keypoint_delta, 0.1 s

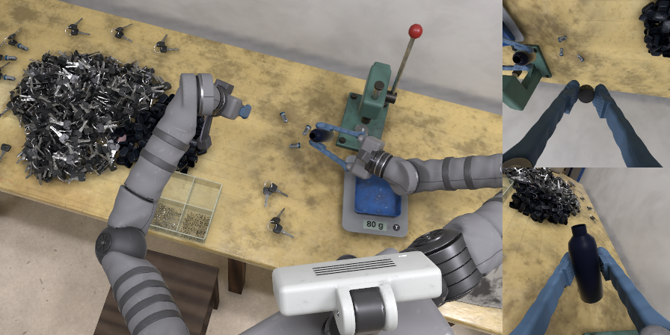R 212 1418 762, -80 21 56, 33 -62 71, 28. L 6 1289 759, 34 86 38, -87 13 48, 21. Camera 2303, 3 90 43, 100 -3 0

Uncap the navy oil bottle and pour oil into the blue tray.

R569501485511501512488534473 L500500500518497490482503510
